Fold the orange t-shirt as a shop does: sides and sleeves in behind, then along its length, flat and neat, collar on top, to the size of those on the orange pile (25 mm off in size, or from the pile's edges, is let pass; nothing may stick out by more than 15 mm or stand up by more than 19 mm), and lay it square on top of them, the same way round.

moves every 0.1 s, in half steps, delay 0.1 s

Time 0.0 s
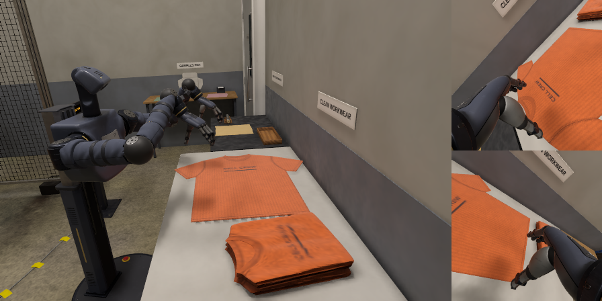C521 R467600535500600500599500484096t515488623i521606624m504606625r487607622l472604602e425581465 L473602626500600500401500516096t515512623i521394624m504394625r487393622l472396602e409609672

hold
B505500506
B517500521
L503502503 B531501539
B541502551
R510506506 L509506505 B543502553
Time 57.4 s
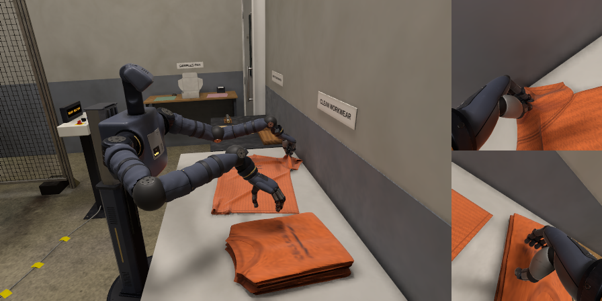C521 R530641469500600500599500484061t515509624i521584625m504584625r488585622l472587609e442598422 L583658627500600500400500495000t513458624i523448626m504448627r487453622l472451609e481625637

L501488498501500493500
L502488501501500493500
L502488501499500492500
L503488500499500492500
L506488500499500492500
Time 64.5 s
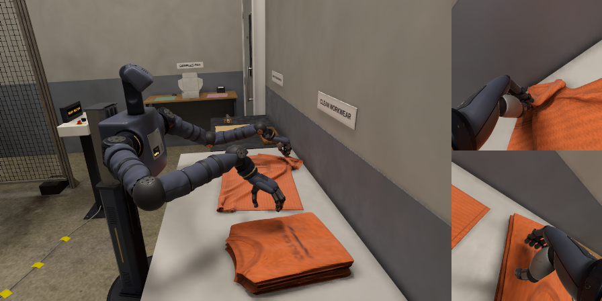C521 R530641469500600500599500484061t515509624i521584625m504584625r488585622l472587609e442598422 L579659629523597501403523495000t512454623i523446627m504446628r487453622l472451609e468635646

hold
hold
L491494498499502502500
L487496497500502503500
L484496497
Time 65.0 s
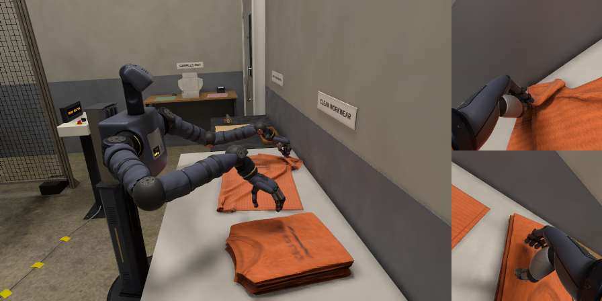C521 R530641469500600500599500484061t515509624i521584625m504584625r488585622l472587609e442598422 L579659629522598501403522495000t512454623i523446627m504446628r487453622l472451609e468635646

L484496497
L484494497500502500500
L483494496
L481496497
L481496497
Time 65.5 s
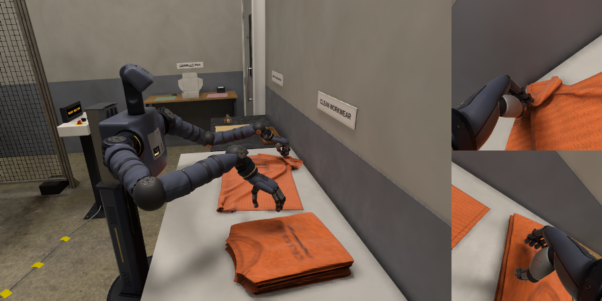C521 R530641469500600500599500484061t515509624i521584625m504584625r488585622l472587609e442598422 L577660628522598501402522496000t512453623i523447627m504445628r487453622l472451609e467636647

L481494497
L481492497
L480492496
L479492498
L477492496
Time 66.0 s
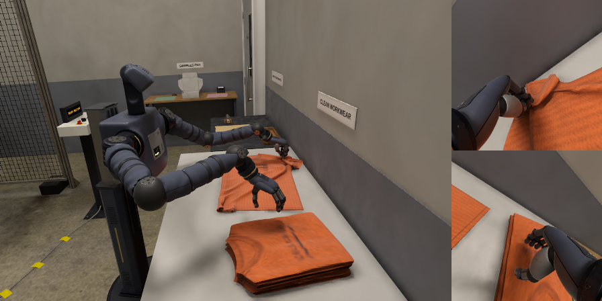C521 R530641469500600500599500484061t515509624i521584625m504584625r488585622l472587609e442598422 L575661628522598501402522496000t512452622i523446627m503444629r487453622l472451609e465637648

L477492496
L479494498t506479489
L481498497t506480489
L486498498
L486498498
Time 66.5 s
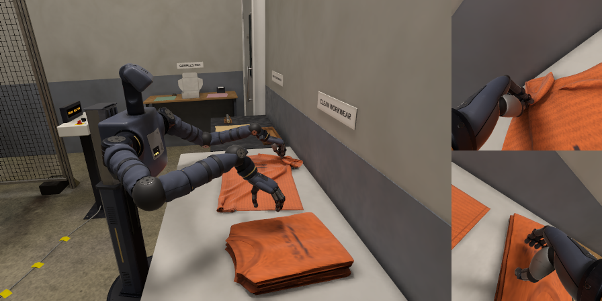C521 R530641469500600500599500484061t515509624i521584625m504584625r488585622l472587609e442598422 L571660628522598501402522496000t510448620i523449626m504444629r487453622l472451609e462637650

L484496497
L481496497
L481496497
L489500501t507483491
L493506499
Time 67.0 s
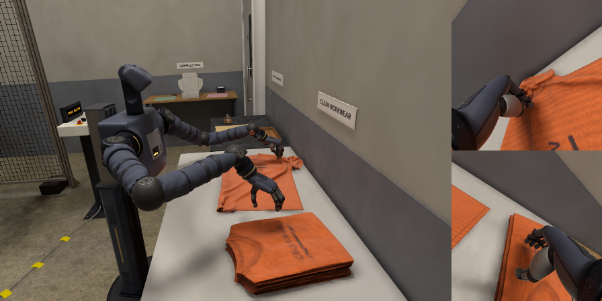C521 R529640469500600500599500484061t515509624i521584625m504584625r488585622l472587609e442598422 L568660628522598501402522496000t511447620i521458623m504443629r487453622l472451609e460638652

L493504499
R498500499 L493500499t504508503i500494502m500507495r500496500l501496500
L494500498
R500498500 L497500500t505496499i499500500m501510495l500497500
R502500501 Lt505491496i500503498m501510495
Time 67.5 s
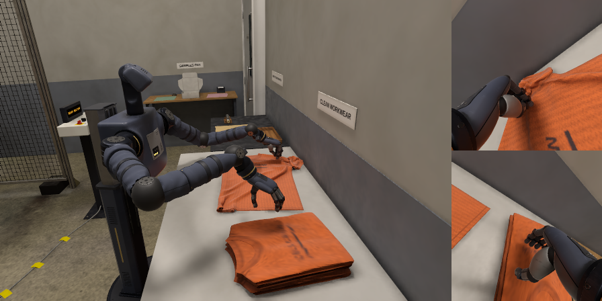C521 R529641469500600500599500484061t515509624i521584625m504584625r488585622l472587609e442598422 L566661627521598501402522496000t511450621i521456623m503445628r487450622l473448609e458638653

Lt504499500i501499501m501507497
Lt503506502i502496502m501506497
L497494503t503512504i502489504m500499499r500494501l499494502
L496486505500502503500t501529505i503474506m499483501r499476503l498481503
L494480508t500541504i503456504m499463501r499466501l500468501
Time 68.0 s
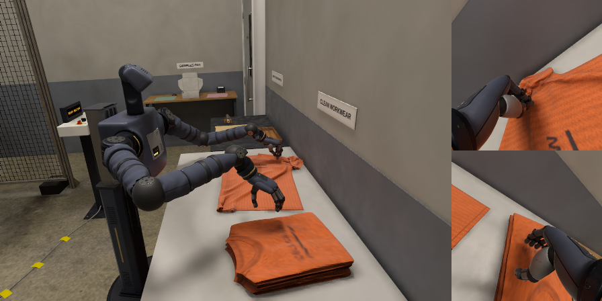C521 R530641469500600500599500484061t515509624i521584625m504584625r488585622l472587609e442598422 L566660628521598501402521496000t511453622i522451625m503444627r487446622l471444610e458638653

L494476510500502503500t502540500i500462500m501465498r501466499l500469498
L492472512499504504500t502527498i499477498m502479497l502477495
L493470515500506506500i498487497m501491497r501489498l502487496
L493470520500506506500i499491497r500495499l501493497
L493472523499506504500m500498499
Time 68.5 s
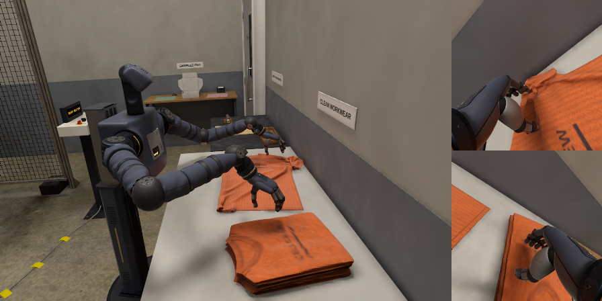C521 R530641469500600500599500484061t515509624i521584625m504584625r488585622l472587609e442598422 L564653631517599500401517500076t514500624i522411628m504406626r488407622l472406608e459634656

L495472527500508506500i499494498
L494472529500508506500t501500501i499494498
L494474529500506506500i499494497
L495476530500506506500
L497480531499506504500i500496498
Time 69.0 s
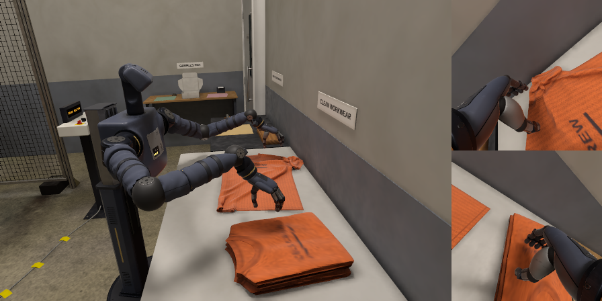C521 R530641469500600500599500484061t515509624i521584625m504584625r488585622l472587609e442598422 L562646639512599500401512507080t515501625i521405627m504405625r488405622l472404607e459628660

L498484530499506504500i500501499
L498488524500506503500
L497490519500504503500
L500494513
L500498506500502500500
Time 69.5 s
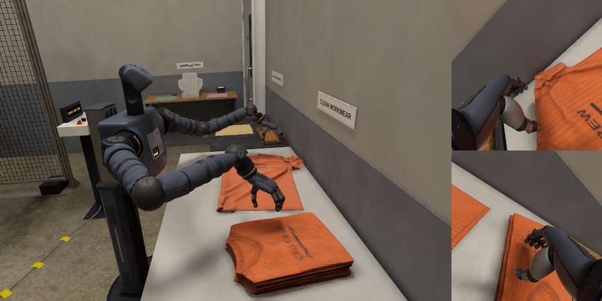C521 R530641469500600500599500484061t515509624i521584625m504584625r488585622l472587609e442598422 L561642646509600499401509512080t515500625i521406625m504405625r488405622l472404607e460625661

hold
hold
L509500492502498501500
L519502484500494503500
L527504478500494503500
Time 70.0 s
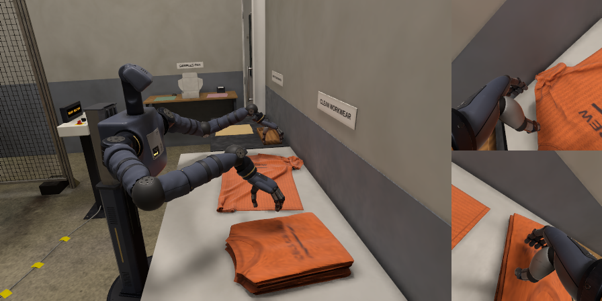C521 R530640469500600500599500484061t515509624i521584625m504584625r488585622l472587609e442598422 L563642645508600499401508511080t515500625i521406625m504405625r488405622l472404607e461624661

L532506475500494503500
L535510472500492503500
L536514470500492503500
L537518471500492503500
L539522473502490504500
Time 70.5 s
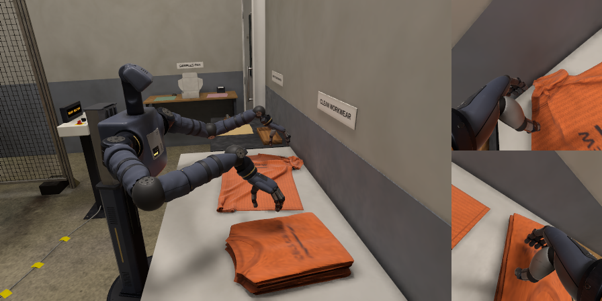C521 R530641469500600500599500484061t515509624i521584625m504584625r488585622l472587609e442598422 L571645639505600499400505505080t515500625i521406625m504405625r488405622l472404607e470624652

L538526474502490504500
L536530476500492503500
L532536477500494503500
L528538482500494503500
L520538488
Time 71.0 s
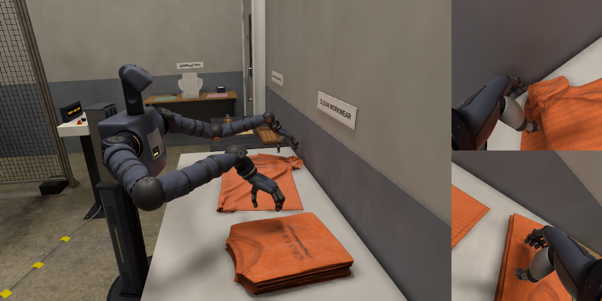C521 R530641469500600500599500484061t515509624i521584625m504584625r488585622l472587609e442598422 L582654631500600500400500497080t515500625i521406625m504405625r488405622l472404607e479623641

L512536492500498500500
L505532497
L501526498
L498516499
L500504500
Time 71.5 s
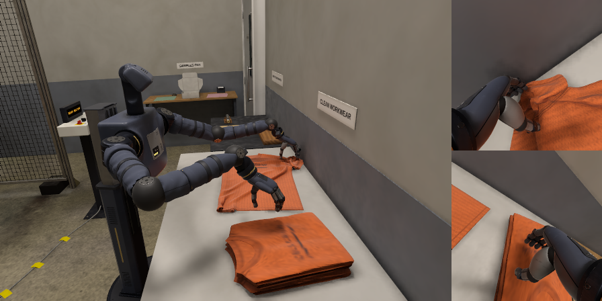C521 R530641469500600500599500484061t515509624i521584625m504584625r488585622l472587609e442598422 L584663630500600500400500495080t515500625i521406625m504405625r488405622l472404607e481625636

hold
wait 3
L500502500
L500506500
L498510499
L498512499
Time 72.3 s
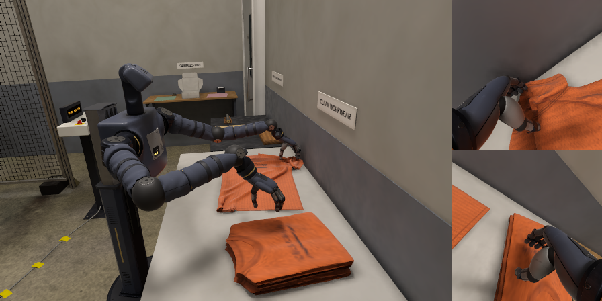C521 R530641469500600500599500484061t515509624i521584625m504584625r488585622l472587609e442598422 L584663630500600500400500495080t515500625i521406625m504405625r488405622l472404607e481625636

L500512500
L500512500
L500510500
L500508500
L500508500
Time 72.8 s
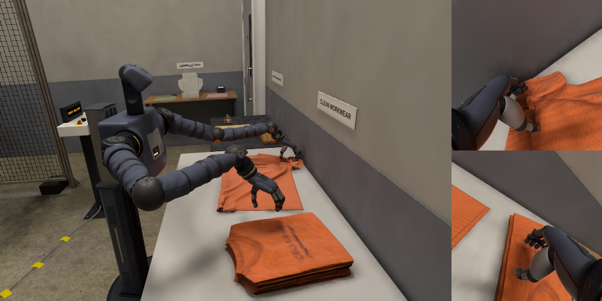C521 R530641469500600500599500484061t515509624i521584625m504584625r488585622l472587609e442598422 L584666630500600500400500495080t515500625i521406625m504405625r488405622l472404607e481626635

L500508500
L500506500
L500504500
hold
L497502500
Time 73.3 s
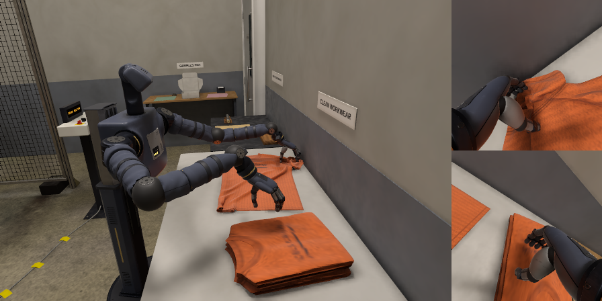C521 R530641469500600500599500484061t515509624i521584625m504584625r488585622l472587609e442598422 L585668630500600500400500495080t515500625i521406625m504405625r488405622l472404607e481627635

Lm500501500
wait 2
L502502501
L500504500m500501501
L500506500
L500506500
hold
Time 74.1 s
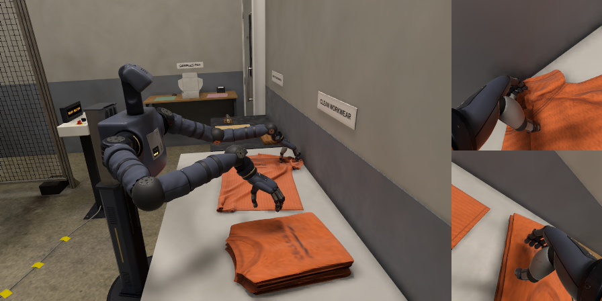C521 R529640469500600500599500484061t515509624i521584625m504584625r488585622l472587609e442598422 L584668630501600500400501495079t515500625i521406625m504406625r488405622l472404607e481627635

L500508500
Lm501500500
Lt500500499
hold
L500508500500500503500
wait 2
Lt500492500i500505500m500505500r500505500l500512503
L500508500t500492501
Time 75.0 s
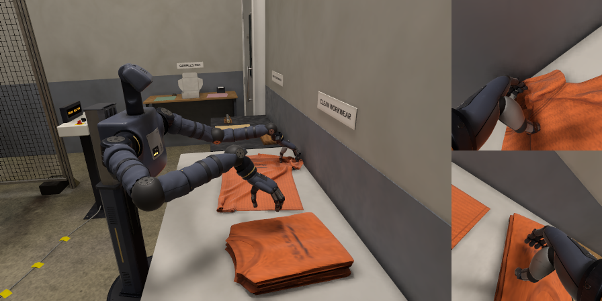C521 R529640469500600500599500484061t515509624i521584625m504584625r488585622l472587609e442598422 L585669630501600500400501495080t515501624i521406625m504406625r488405622l472404607e481627635

L500510500t500492500i500505500m500505500r500505500l500511502
L500510500t500493500i500505500m500505500r500505500l500506500
L502510501i500506500m500505501r500505500l500504500
L503510500t500494501i500506500m500505501r500505500l500504500
L503510500t500494500i500506500m500505500r500505500l500505500
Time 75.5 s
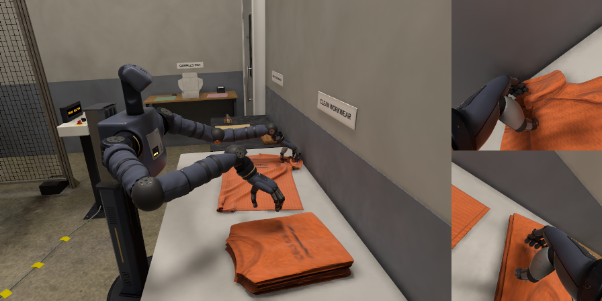C521 R529640469500600500599500484061t515509624i521584625m504584625r488585622l472587609e442598422 L585669630501600500400501495065t515492624i521413625m504412625r488413622l472419609e481627634

L502512501i500506500m500505500r500505500
Li500505500m500505500r500505500l500505500
L502512501t501495500i500505500m500505501r500505500l500505500
Li500505500r500505500l500505500
L502512501t500495500i500505500m500504500r500505500l500505500
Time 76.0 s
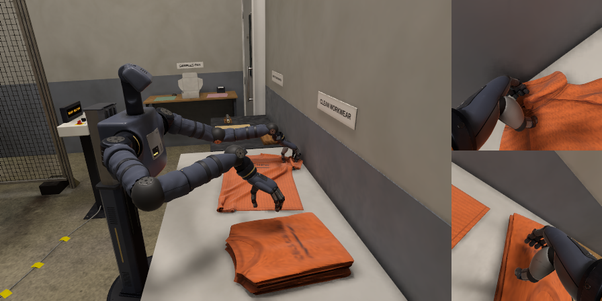C521 R529640469500600500599500484061t515509624i521584625m504584625r488585622l472587609e442598422 L586669630501600500400501495054t515488624i521419625m504418625r488420622l472427609e482626633

L502512501t500495500i500505500m500505500r500505500l500505500
L503512500i500505500r500505500l500505500
Lt500495500i500505500m500504500r500505500l501506500
L500512500t500495500i500505500m500504500r500505500l501506500
L502512501t500495500i500505500m500504500r500505500l500505500
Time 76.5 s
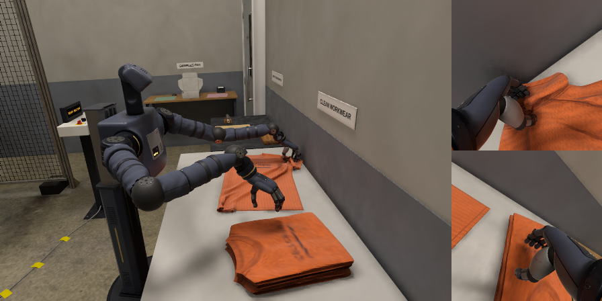C521 R529640469500600500599500484061t515509624i521584625m504584625r488585622l472587609e442598422 L587668630501600500400501495045t515484624i521425625m504423625r488427622l472435609e483625632

Lt500495500i500505500m500504500r500505500l500505500
L502512501t500495500i500505500m500504500r500505500l500505500
Lt500495500i500505500m500504500r500506500l500505500
L502514501t500494500i500505500m500504501r500506500l500505500
Lt501494500i500506500m500504501r500506500l500506500
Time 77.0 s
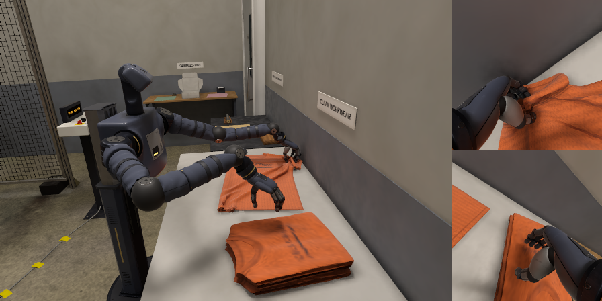C521 R529640469500600500599500484061t515509624i521584625m504584625r488585622l472587609e442598422 L588668630501600500400501495036t515480624i521429626m504428625r488433622l472442609e484624632

L500512500t501494500i500506500m500504500r500506500l500506500
L502512501t500493500i500507500m500505500r500506500l500505500
Lt500493500i500507500m500506500r500506500
L500514500t500493500i500508500r500506500
L500514500t500493500i500508499m500506500r500506499
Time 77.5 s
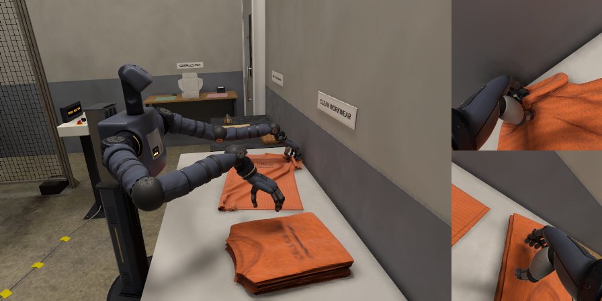C521 R529640469500600500599500484061t515509624i521584625m504584625r488585622l472587609e442598422 L589668630501600500400501495023t515473625i521436626m504434626r488444622l472451610e485623631

Lt500492500i500503499m500506500r500506499
L497512500t500492499m500506499r500506500
Lt500491499m500507499
Lt500490499m500501499
hold
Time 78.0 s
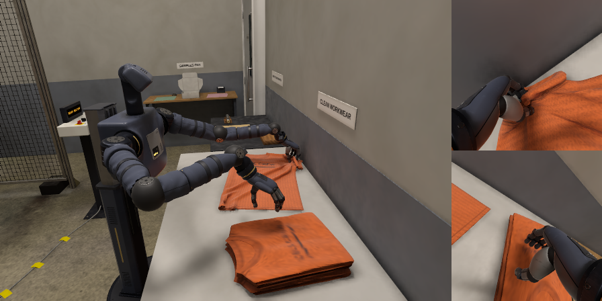C521 R529640469500600500599500484061t515509624i521584625m504584625r488585622l472587609e442598422 L589668630501600500400501495012t515466625i521440626m504439626r487452622l472451609e485623630

Lt501489497i500506499m500504499r500495499l500494500
Lt503479491i500512496m500509497l500495500
Lt504470486i499518494m500512496r500496500
Lt504471486i499518493m501512496
Lm501511496r500501500
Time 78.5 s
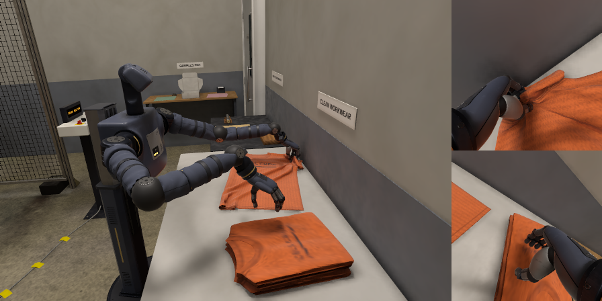C521 R529640469500600500599500484061t515509624i521584625m504584625r488585622l472587609e442598422 L589668630501600500400501495003t515459624i521442626m504440626r487448621l472446609e485623630

hold
L499504502500498497500i498516493
L499496502501498490500
L497488500500500484500
L496482502500500482500
L497480500500500482500
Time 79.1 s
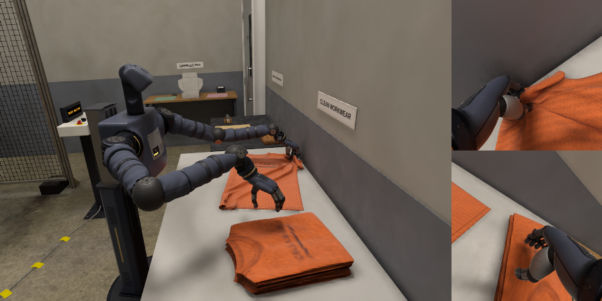C521 R530641469500600500599500484061t515509624i521584625m504584625r488585622l472587609e442598422 L589667630508600501400508495003t515459624i521442625m504441626r487448622l472446610e482627634

L499482502500500482500
L499486502501500480500t504472486
L497488500501500480500
L497490500501500480500
L496492502501500480500
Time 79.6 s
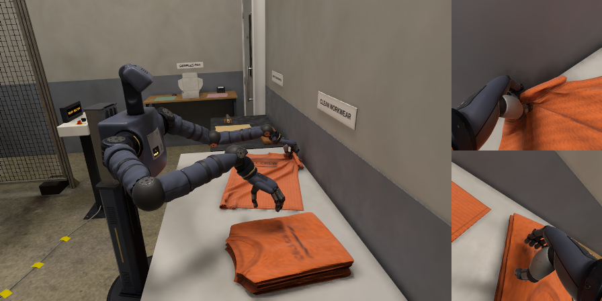C521 R530641469500600500599500484061t515509624i521584625m504584625r488585622l472587609e442598422 L589663630524597501403524495002t515459624i521442626m504441626r487448622l472446610e474633640

L496492502501500480500
L497492500500500479500
L496492499501500477500
L496494499502500479500
L496494502501500480500
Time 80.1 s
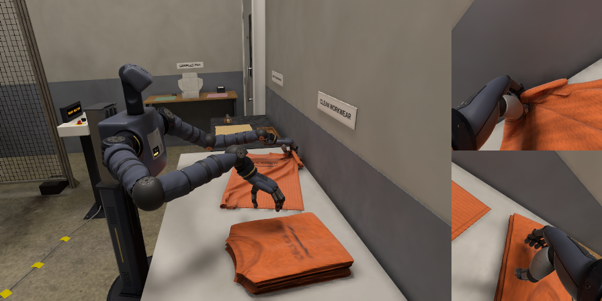C521 R530641469500600500599500484061t515509624i521584625m504584625r488585622l472587609e442598422 L589660630545589502411545495002t515458624i521441626m504440626r487448622l472446610e467639643

L494494500500500479500
L492492501501500477500
L490494499502500479500
L490494499501500480500
L488494498500500479500
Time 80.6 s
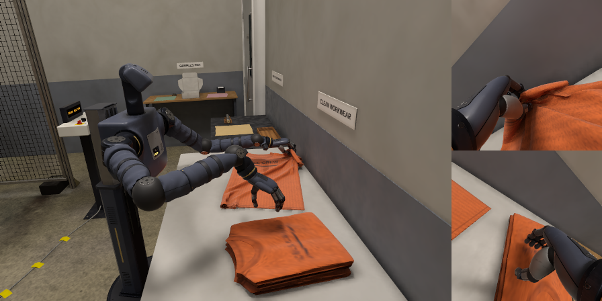C521 R530641469500600500599500484061t515509624i521584625m504584625r488585622l472587609e442598422 L588658630562578504422562496002t515458624i521440626m504440627r487448622l472446610e461646642

L490494499500500484500
hold
hold
hold
hold
L494492500
